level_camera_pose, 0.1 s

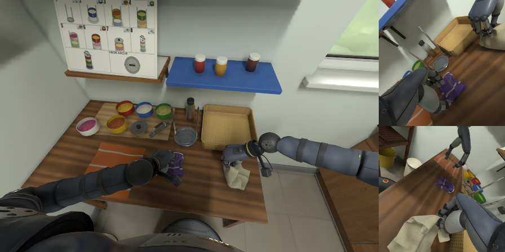R 177 641 273, 0 100 0, -99 0 14, 0, tips 14 35 125, 21 49 125, 4 49 125, -13 47 122, -28 49 109. L -89 599 246, 0 100 0, -33 0 -94, 42, tips 15 -18 125, 21 -75 126, 4 -76 126, -13 -76 122, -27 -78 110. Base. Head 8 52. Camera 751, 0 79 62, 100 0 0
R544660318500600500401500514000t500500500i500500500m500500500r500500500l500500500 L478650312500600500467500406042t500500500i500500500m500500500r500500500l500500500 B500500500 E500500

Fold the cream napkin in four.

R540654318500600500401500514000t502516495i499490496m500495498r500501500 Li500500499 E501500
